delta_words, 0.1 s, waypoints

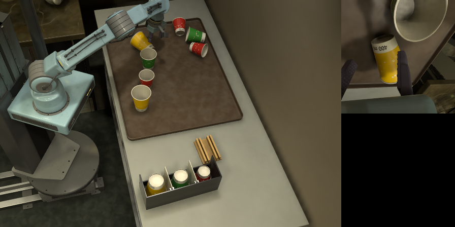R -26 1381 1425, -18 96 -21, -64 -28 -72, 70. Base. Camera 2335, 4 82 58, 100 -5 0

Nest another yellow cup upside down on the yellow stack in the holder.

R left 23 down 75 away 2 B500499500
